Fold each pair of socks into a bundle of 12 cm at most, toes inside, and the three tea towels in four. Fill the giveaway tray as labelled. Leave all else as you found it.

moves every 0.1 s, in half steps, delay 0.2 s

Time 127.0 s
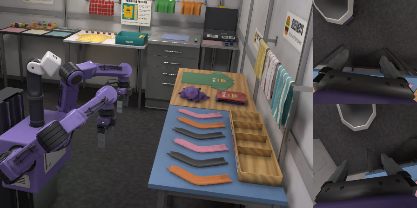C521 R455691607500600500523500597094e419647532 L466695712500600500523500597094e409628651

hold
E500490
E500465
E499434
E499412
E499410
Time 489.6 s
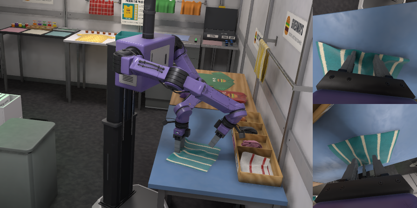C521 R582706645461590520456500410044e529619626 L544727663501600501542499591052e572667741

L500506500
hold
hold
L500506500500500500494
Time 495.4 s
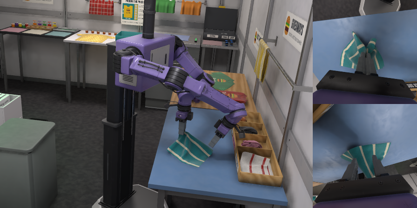C521 R582706645461590520456500410044e529619626 L545703662501600501541499591004e579657738

R491512520500492500500
R487518524501490502500
R485520525501488502500
R486522523499488503500
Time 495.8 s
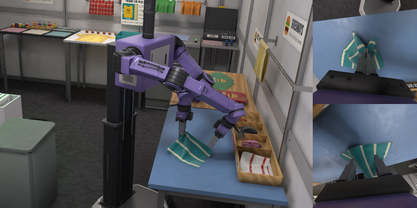C521 R581708648460590518460500409054e530619626 L545703662501600501541499591004e579657738

R484524519498488501500
R482528516501488502500
R481530511
R482530509
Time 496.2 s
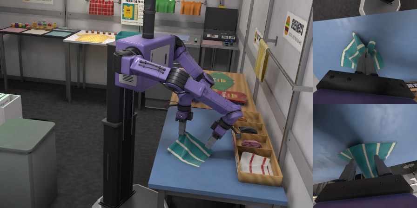C521 R578712651457589515467500406054e530621628 L545703662501600501541499591004e579657738

R484530508
R483532506
R483532506
R481532507
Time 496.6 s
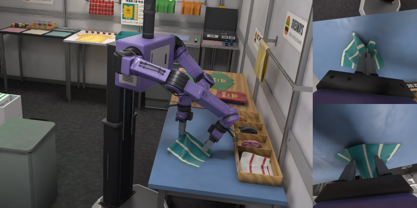C521 R575717653457589515468500405054e530623628 L545703662501600501541499591004e579657738

R484528508
R485524507
R489520505
R492514502
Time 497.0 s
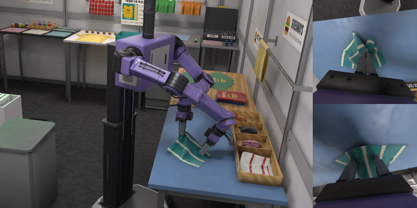C521 R572723654457589515468500405054e530625627 L545703662501600501541499591004e579657738

hold
R498502501
hold
hold
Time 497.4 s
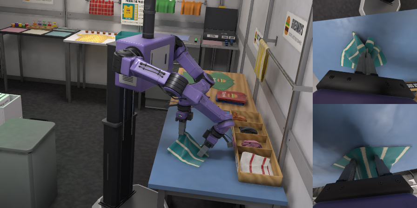C521 R571725654457589515468500405054e529626627 L545703662501600501541499591004e579657738

R500500500
hold
hold
R498502501
R498504501
hold
R498504501
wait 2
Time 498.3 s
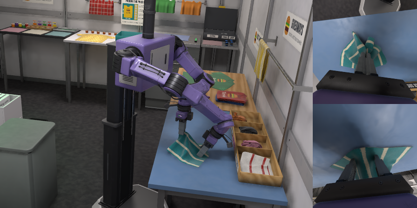C521 R570726654457589515468500405054e529626627 L545703662501600501541499591004e579657738

hold
R498502501
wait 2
R500502500500500500494
hold
R500502500500500500497
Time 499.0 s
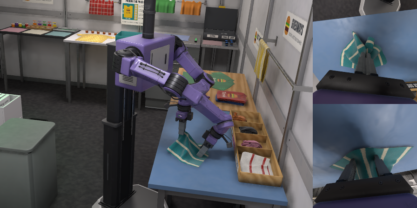C521 R570726655457589515468500405054e529627627 L545703662501600501541499591004e579657738

hold
R497504499500500500494
hold
R500502500500500500494
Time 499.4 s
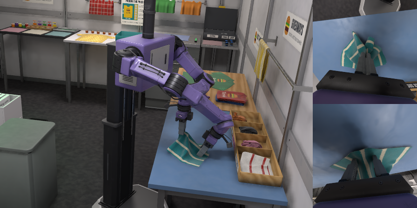C521 R570726655457589515468500405040e529627627 L545703662501600501541499591004e579657738

R500502500
R500502500500500500497
hold
R498504501500500500494
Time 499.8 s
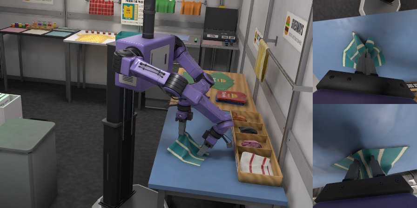C521 R570726655457589515468500405031e529627627 L545703662501600501541499591004e579657738

hold
R500502500500500500494
hold
R499504498
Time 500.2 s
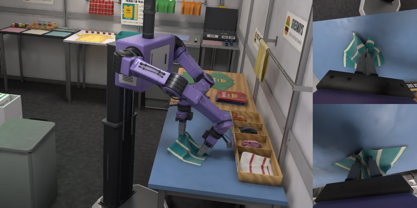C521 R570726655457589515468500405019e529627627 L545703662501600501541499591004e579657738

hold
hold
hold
hold
R500502500 L500500500
hold
hold
R499504498
hold
hold
hold
hold
hold
R500502500
hold
hold
R499504498
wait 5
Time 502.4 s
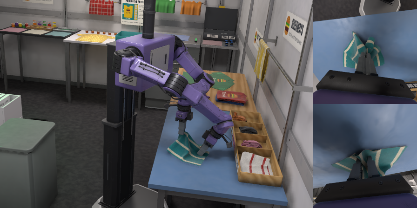C521 R570726655457589515468500405019e529627627 L545703662501600501541499591004e579657738

hold
R500502500
hold
hold
R499504498
hold
hold
hold
hold
hold
hold
R500502500
hold
hold
R499504498
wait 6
R500502500
hold
hold
R499504498
R499504498500500500494
hold
R500502500498500501497
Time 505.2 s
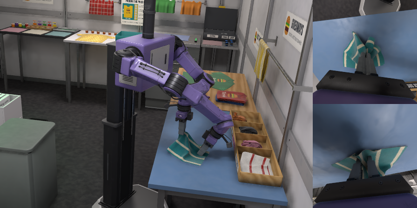C521 R570726655457589515468500405018e529627627 L545703662501600501541499591004e579657738

hold
R500504500500500500496
hold
R499504498500500500497
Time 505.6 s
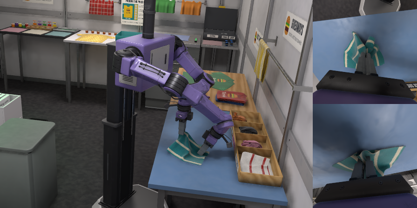C521 R570726655457589514468500405007e530627628 L545703662501600501541499591004e579657738

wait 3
R500502500
hold
hold
R505490497497500490500 L500496500500498500500
R513476494494500483500 L500492500
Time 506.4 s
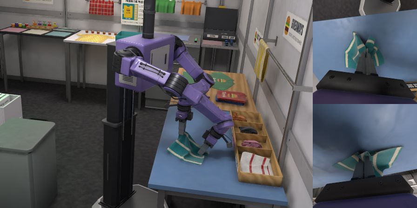C521 R570726655457589514468500405006e530627628 L545703662501600501541499591004e579657738

R519460493494500478500 L500486500498496501500
R517452494493500476500 L500480500500494500500
R517444497493498476500 L500476500500494500500e505492497
R516440495493498476500 L500472500500494500500e506490494
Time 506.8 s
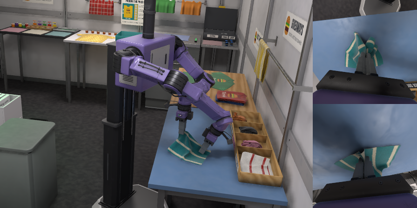C521 R572721654465593511468500405006e528618623 L545702662500600500540500592004e580656738

R516436495494500478500 L498470501501494502500e507488496
R513434494492500479500 L500466500500494500500e510482494
R511430495492500479500 L500462500500494500500e512478493
R510428497491498477500 L500458500500494500500e514474492
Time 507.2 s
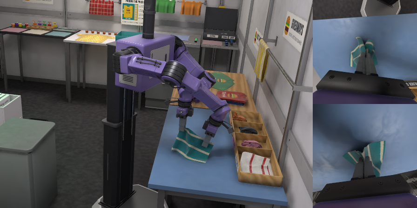C521 R575711653480598507469500405006e524607619 L545697662500600500536500593004e581654737

R509424499493498476500 L498456501e514472492
R506420499494498478500 L500454500501494502500e515468491
R504416500494500478500 L500452500e515466491
R505420497493502481500 L501452502500496500500e515466491
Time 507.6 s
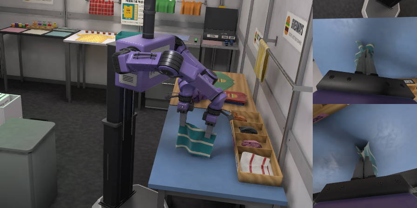C521 R577697652494600502470500405006e519594616 L545689662500600500533500594004e584649735

R509442492496510486500 L509464504502506499500e511474495
R514470485500518493500 L520480506503516498500e509486504
R515490479504524495500 L530492507505524497500e507496508
R517498478505526497500 L533498508505528497500
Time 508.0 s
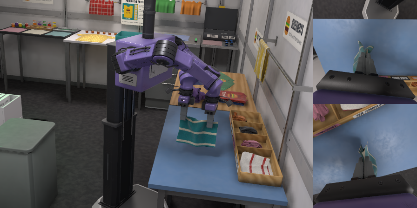C521 R578685652505600499468500405006e514587615 L545682663500600500532500595004e586645734

R516498476505528497500 L533498508505528497500
R515496479505528497500 L530496507505528497500
R514496480503528498500 L530496507505528497500
R514496480502528496500 L533496508504528495500
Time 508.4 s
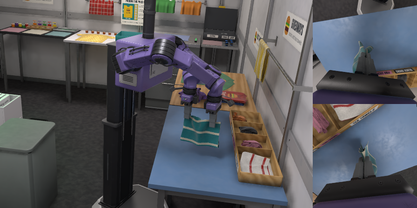C521 R581684647507600501452504412006e513586614 L552681664502600503548496587004e588644736

R514496480502528496500e494502494 L535498507504528495500
R514496480504528495500e493502492 L535496507502528496500e512488512
R511496479504528495500 L534496505502528496500e512488512
R511496479504528495500 L535496504504528495500
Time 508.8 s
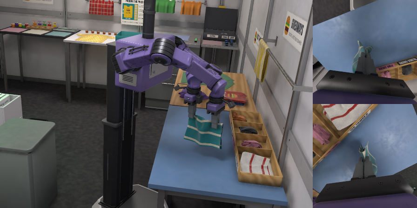C521 R584683644509600501438507422006e512586614 L557681666505600505563493577004e589643738

R510496482502528496500 L535498504504528495500
R511496484502528496500 L535496504504528495500
R511496484502528496500 L537496503502528496500e512488512
R510496482501528495500 L537496503501528495500
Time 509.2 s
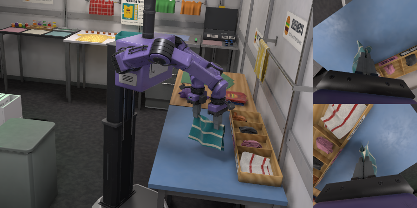C521 R585683641512599502427510433006e511586613 L563680666508600506574490567004e590641739

R509496483501528495500 L539496502501528495500
R508496486501528495500 L537496503501528495500
R508496486501528495500 L539496502501528495500
R508496486501528495500 L538498501501528495500e510492513
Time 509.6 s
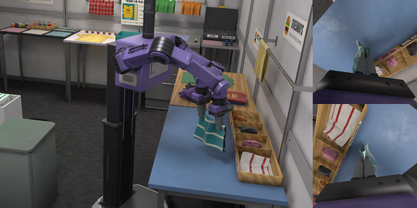C521 R588682637516599500415514448006e511584614 L570679667512599505585487551004e592640742

R508496486501528495500 L538498501501528495500
R509496488501528495500 L539496499501528495500
R507496489501528495500 L538496498501528495500
R507496489501526495500 L538496498501528495500
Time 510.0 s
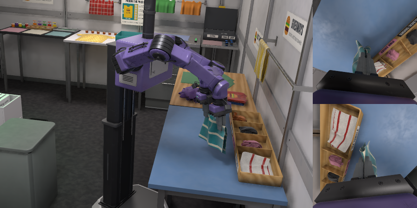C521 R589682635518598499409517462006e511583615 L577679667516599504591484537004e593639744

R505496490501526495500 L540496497500528493500e497518511
R505496490501528495500 L540496497500528493500
R506496491500528496500 L540498497500528496500
R506496491500528496500 L541496494500528496500
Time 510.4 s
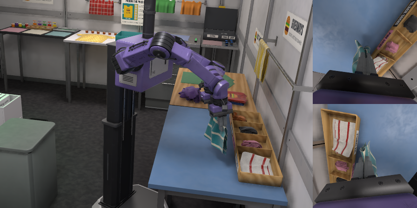C521 R590681633521598496405520478006e511581617 L584678667519598502596481521004e594641746

R508496493500528496500 L541496494499528494500
R508494493499528494500e507488515 L540496492499530494500e494520509
R508496493499528494500 L540496492499530494500e492522510
R506496494499526494500 L537498492499526494500e492518507
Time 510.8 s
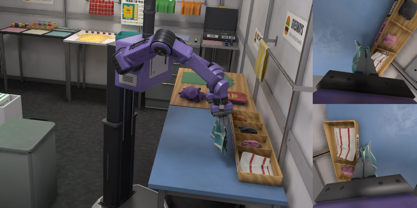C521 R592680631523597492403523497006e513577621 L592677666523597497597477502004e593644748

R503498498500518496500 L526498496500518496500e496510505
R502498499
hold
hold
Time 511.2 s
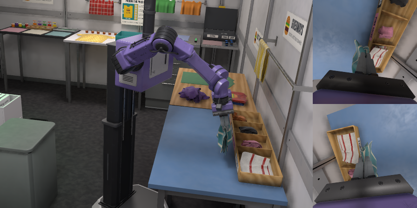C521 R593680631525596488404527511006e514576623 L598677665524597493596475488004e592647749

L499500498
hold
hold
hold
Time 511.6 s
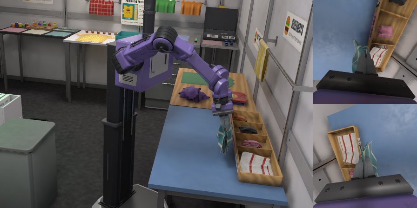C521 R593680630525596488404527511006e514576623 L598677665525597493596475487004e592647749

hold
hold
hold
hold
hold
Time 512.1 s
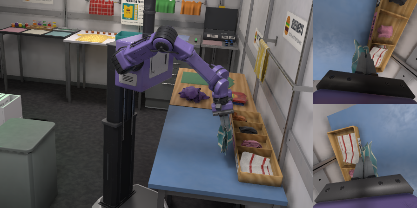C521 R593680630525596488404527511006e514576623 L598677665525597493596475487004e592647749

hold
B502500500
B512500500
B528500500
B542500500
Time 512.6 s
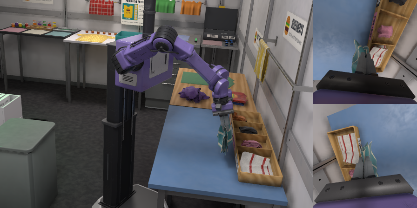C521 R593679630526596488404527511006e515576622 L598677664525597493596475487004e593647748

B548500500
B546500500
B537500500
B521500500
